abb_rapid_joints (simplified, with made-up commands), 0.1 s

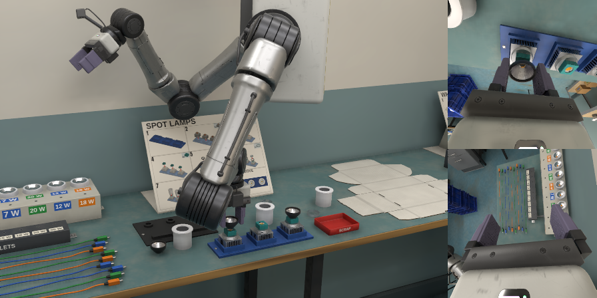R joints 45 4 -31 114 28 -94 19, 555 7 493, 63 50 -60, 56 -82 -10, 94. L joints 23 32 -97 126 19 -92 36, 136 84 89, 0 0 -100, -87 -49 0, 44. Torso joints 534. Base. Camera 28 1459 746, 9 -95 -31, -100 -10 1
T_ROB_R: MoveAbsJ [44.5,3.8,-30.7,114.1,27.6,-93.6,18.8], v10, fine, tool0;
T_ROB_R: g_MoveTo 94.0;
T_ROB_L: MoveAbsJ [22.9,32.3,-97.3,126.2,19.0,-91.8,36.4], v10, fine, tool0;
T_ROB_L: g_MoveTo 44.2;
Set_torso [533.6];
Set_base [0.0,0.0,0.0];

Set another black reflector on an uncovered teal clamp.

T_ROB_L: MoveAbsJ [22.6,32.3,-97.4,125.4,18.6,-91.0,36.2], v40, fine, tool0;
T_ROB_L: g_MoveTo 39.4;
Set_base [-0.1,0.0,0.0];
